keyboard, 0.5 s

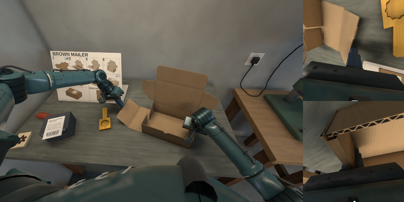R 210 564 340, 13 94 32, -93 0 38, 9. L -167 532 483, 39 92 -2, -87 38 31, 0. Base. Head 15 46. Camera 589, 0 72 70, 100 0 0

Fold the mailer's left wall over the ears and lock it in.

R> x2 L> d39 r48 s11 k1 e2 l4 z27
